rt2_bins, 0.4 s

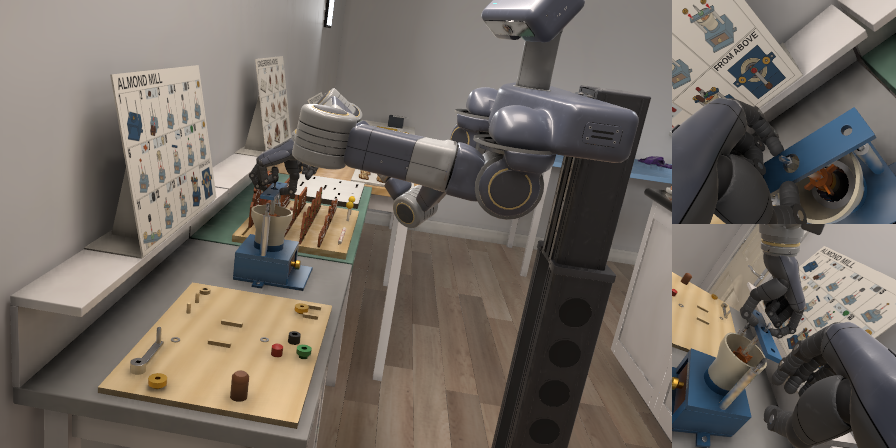R 471 -283 216, 22 48 -85, 31 79 53, 20, tips 15 30 124, 21 64 125, 4 64 125, -12 65 122, -28 67 109. L 517 -107 191, 1 -3 -100, -100 0 -1, 15, tips 17 -26 107, 18 -66 108, 6 -45 63, -11 -43 56, -22 -42 51. Base. Camera 272 1210 549, 7 -95 -29, -99 -11 13

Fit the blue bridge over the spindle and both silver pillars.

0 128 128 128 128 128 128 203 128 128 128 128 128 128 128 128 128 128 128 128 128 128 128 128 129 121 127 128 129 255 128 128 128 128 128 128 128 128 128 128 128 128 128 128 128 128 128 128
